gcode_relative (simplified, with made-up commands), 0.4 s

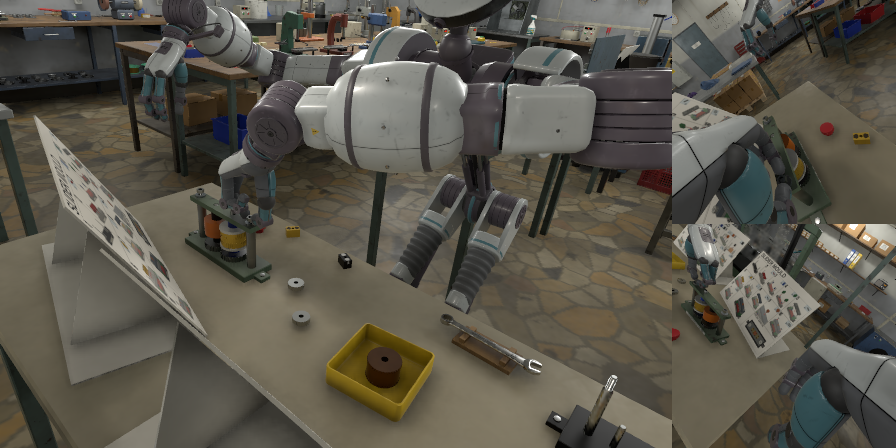R 573 -531 202, 0 0 -100, 94 35 0, 44, tips 21 26 153, 30 90 155, 6 90 154. L 692 -68 112, -1 2 -100, -2 100 2, 5, tips 25 -40 133, 27 -77 135, 8 -55 92. Base. Camera 1152 532 514, -67 -57 -47, -67 74 7

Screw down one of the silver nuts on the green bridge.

T2 G91 G1 X0.4 Y1.5 Z0.0 A0.1 B0.2 C25.8 S5.2
